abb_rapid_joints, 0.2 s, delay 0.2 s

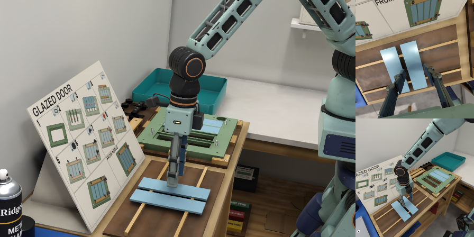R joints -36 40 4 98 -5 42 42, 436 321 902, 0 -1 -100, 0 -100 1, 58. Torso joints 393. Base. Camera 198 1592 1534, 18 -92 -35, -97 -22 9
MoveAbsJ [-35.6,40.5,4.1,97.6,-4.6,42.3,42.1], vmax, fine, tool0;
g_MoveTo 58.3;
Set_torso [393.0];
Set_base [0.0,0.0,0.0];

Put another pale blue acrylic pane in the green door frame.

MoveAbsJ [-35.1,40.6,4.3,98.1,-4.3,41.5,41.7], vmax, fine, tool0;
